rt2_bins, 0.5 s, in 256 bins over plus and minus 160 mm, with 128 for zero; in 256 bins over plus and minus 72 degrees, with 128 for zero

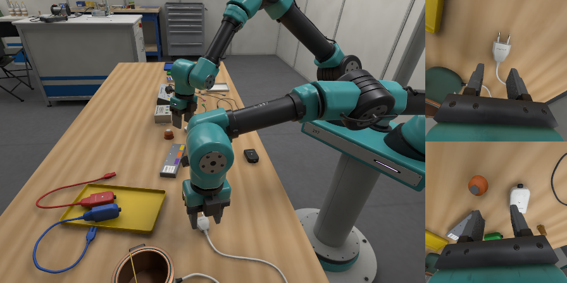R 656 -427 870, 10 -3 -99, -96 -28 -9, 52. L 840 -12 864, 5 -2 -100, -95 30 -5, 45. Camera 1054 299 1324, -50 -67 -55, -81 59 2

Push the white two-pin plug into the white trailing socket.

0 99 115 127 131 136 118 115 128 128 128 128 128 128 133
